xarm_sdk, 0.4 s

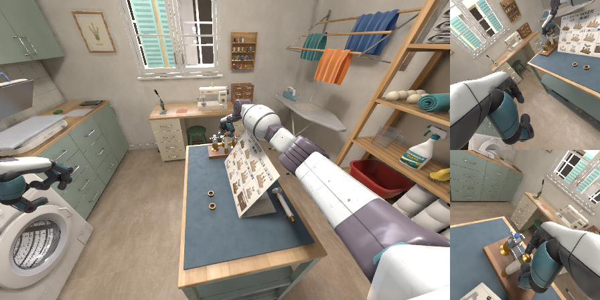R 984 -190 189, 0 -1 -100, 89 45 -1, 11, tips 24 35 133, 27 78 135, 9 54 91. L 484 421 343, -1 0 -100, -95 30 1, 17, tips 24 -32 133, 25 -85 135, 8 -54 93. Base. Camera 125 -16 707, 79 -15 -59, -18 -98 0
right.set_servo_cartesian([984.4, -190.2, 188.9, -179.6, 0.5, 116.7])
right.set_gripper_position(75)
right.move_thumb(24.1, 35.1, 132.8)
right.move_index(26.6, 78.0, 134.6)
right.move_middle(8.9, 54.0, 90.9)
left.set_servo_cartesian([483.7, 421.1, 342.9, 179.6, -0.1, -107.7])
left.set_gripper_position(121)
left.move_thumb(24.4, -32.1, 133.0)
left.move_index(25.4, -84.6, 135.0)
left.move_middle(8.5, -54.2, 92.6)
base.move(0.0, 0.0, 0.0)

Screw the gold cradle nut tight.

right.set_servo_cartesian([983.0, -190.5, 189.3, -179.7, 0.2, 95.9])
right.set_gripper_position(0)
right.move_thumb(25.9, 47.3, 127.9)
right.move_index(28.5, 65.8, 129.0)
right.move_middle(8.9, 53.8, 88.0)
left.set_servo_cartesian([483.3, 421.2, 343.3, 179.7, -0.2, -107.7])
left.set_gripper_position(124)
left.move_thumb(24.5, -32.7, 133.4)
left.move_index(25.2, -85.0, 134.6)
left.move_middle(8.5, -54.0, 92.3)
base.move(-0.1, 0.1, 0.0)
